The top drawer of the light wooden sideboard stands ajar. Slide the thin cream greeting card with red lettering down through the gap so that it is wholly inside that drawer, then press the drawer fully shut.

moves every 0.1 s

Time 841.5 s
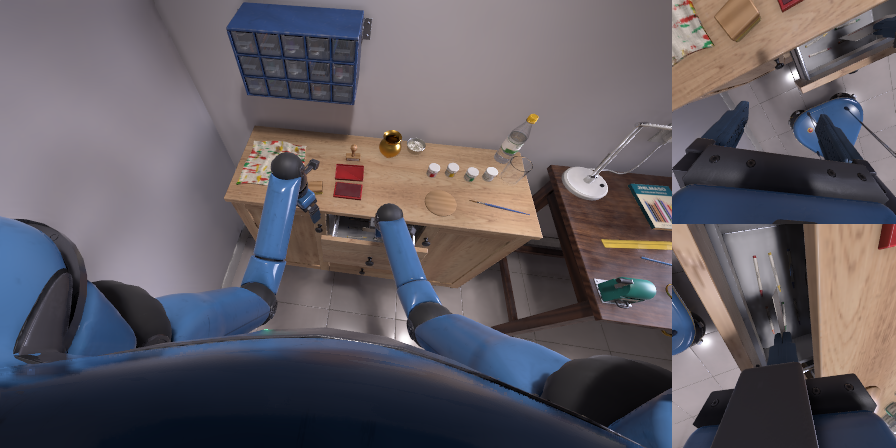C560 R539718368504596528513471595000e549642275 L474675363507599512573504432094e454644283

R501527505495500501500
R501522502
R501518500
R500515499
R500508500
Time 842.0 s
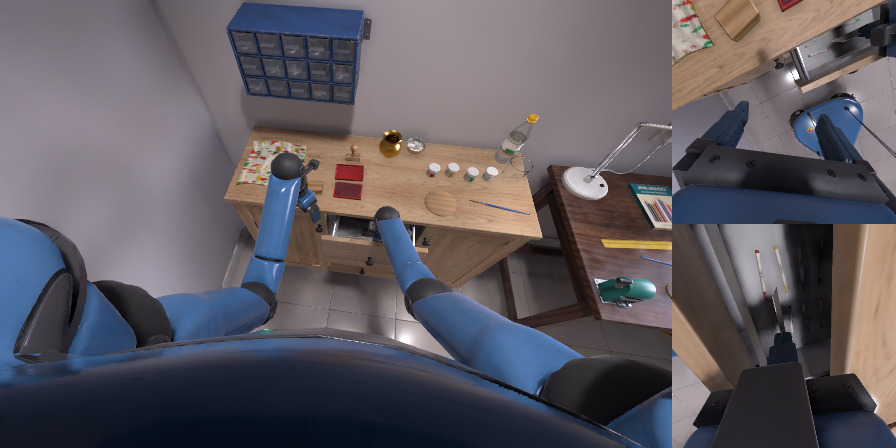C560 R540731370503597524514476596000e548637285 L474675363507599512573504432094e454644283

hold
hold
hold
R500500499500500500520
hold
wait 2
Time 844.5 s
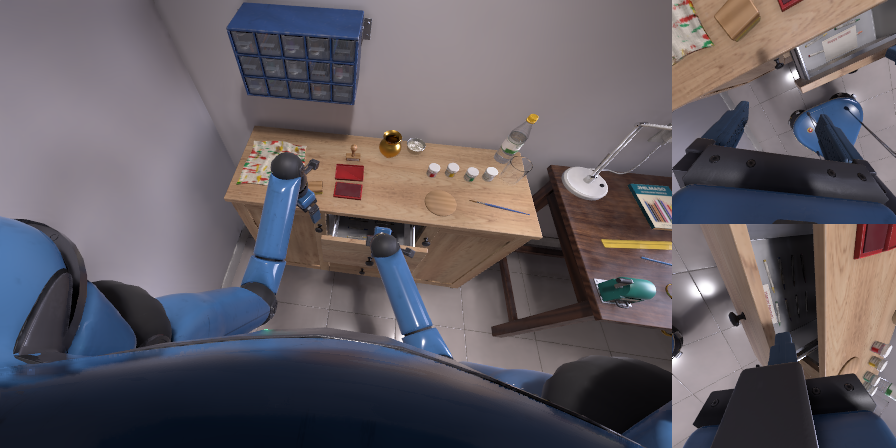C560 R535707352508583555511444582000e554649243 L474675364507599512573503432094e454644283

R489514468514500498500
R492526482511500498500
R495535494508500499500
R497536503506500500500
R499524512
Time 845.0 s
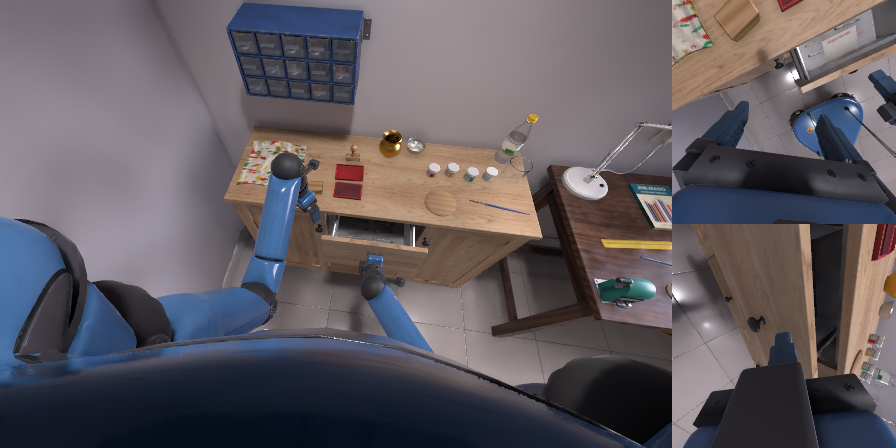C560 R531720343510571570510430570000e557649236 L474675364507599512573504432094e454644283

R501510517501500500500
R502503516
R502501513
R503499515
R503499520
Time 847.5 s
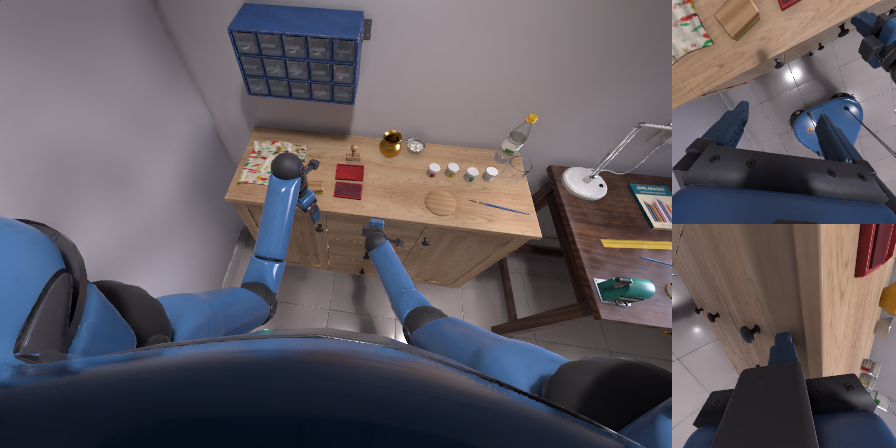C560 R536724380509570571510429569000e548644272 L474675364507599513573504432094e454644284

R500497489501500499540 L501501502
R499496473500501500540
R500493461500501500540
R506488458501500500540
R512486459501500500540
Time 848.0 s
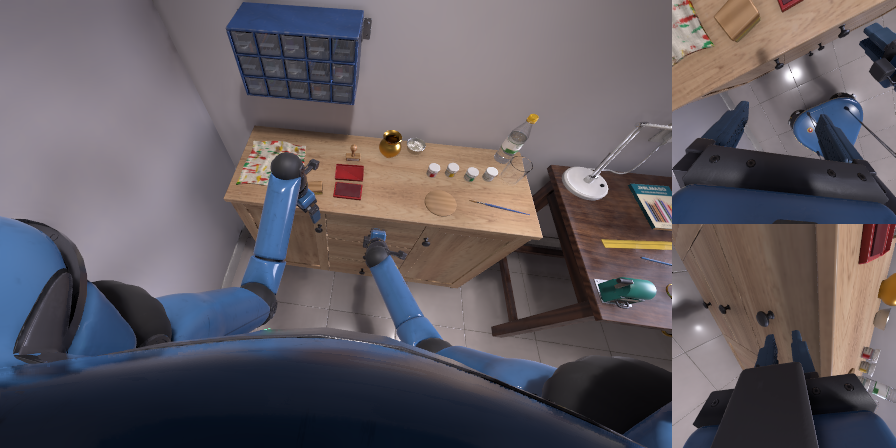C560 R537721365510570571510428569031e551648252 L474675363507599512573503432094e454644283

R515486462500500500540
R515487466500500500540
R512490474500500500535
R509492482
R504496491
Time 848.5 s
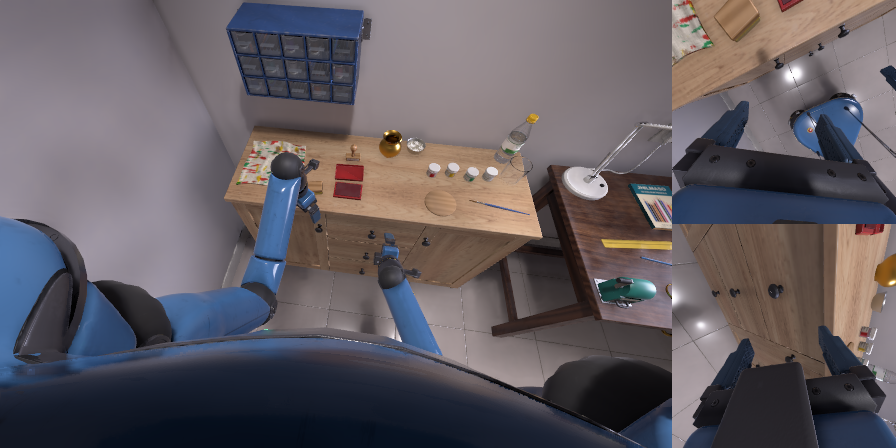C560 R544715348510570571510428569094e557649233 L474675363507599512573504432094e454644283

R501499497
L500500500
hold
hold
hold
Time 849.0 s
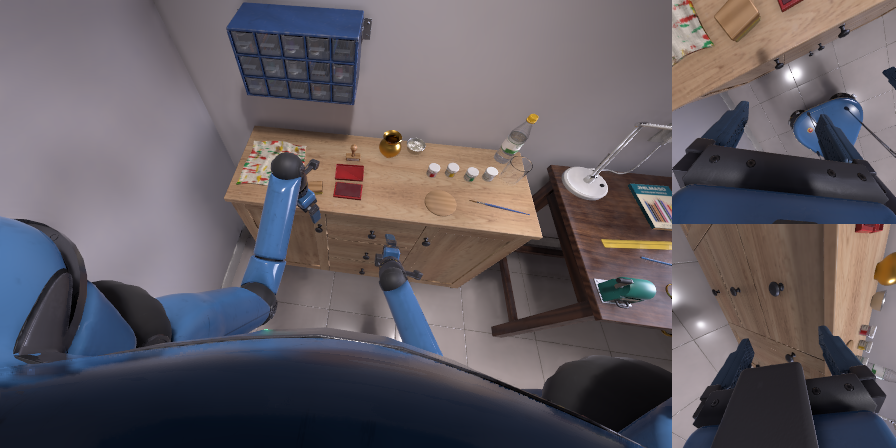C560 R544714347510570571510428569094e557648232 L474675364507599512573504432094e454644283

hold
hold
hold
hold
hold
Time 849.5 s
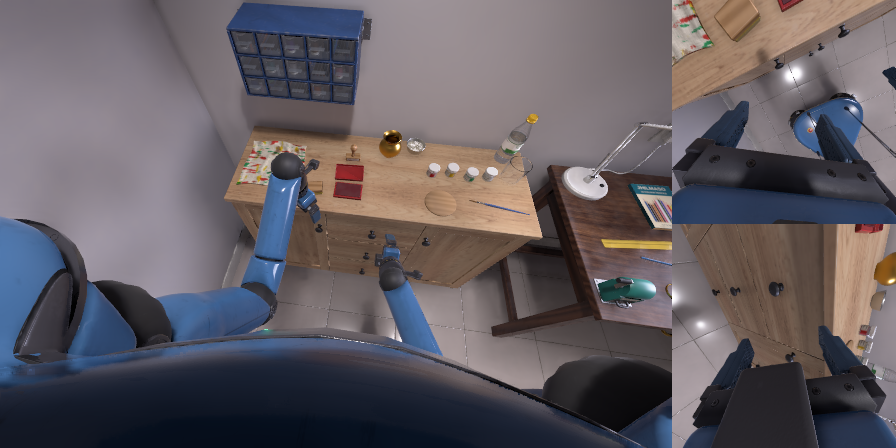C560 R544714348510570571510428569094e557648232 L474675364507599512573504432094e454644283

hold
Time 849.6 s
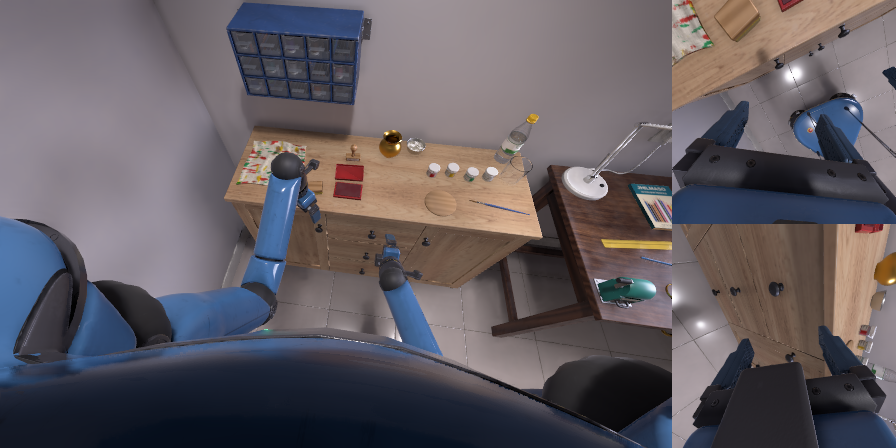C560 R544714348510570571510428569094e557648232 L474675364507599512573504432094e454644283

hold
hold
hold
hold
hold
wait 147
done
